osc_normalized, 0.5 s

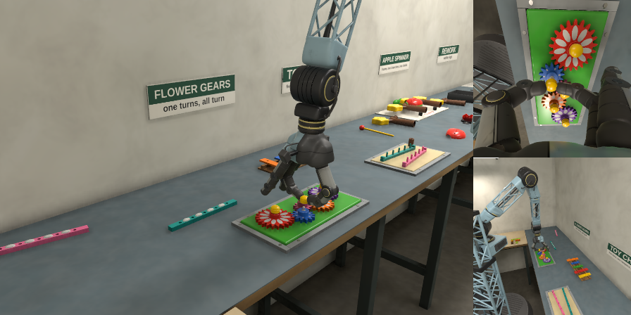R 442 -286 62, 2 -3 -100, 51 -86 4, 15, tips 0 -21 157, 30 103 173, 0 17 159, -30 95 176. Base. Camera 765 534 478, -18 -93 -33, -98 19 0

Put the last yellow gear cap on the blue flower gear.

[0.007, 0.000, -0.084, 0.000, 0.000, 0.000, 1.00, 0.000, 0.000, 0.000, 0.000, 0.000, 0.000, 0.000, 0.000, 0.000, 0.000, 0.000, 0.000, 0.000, 0.000, 0.000]
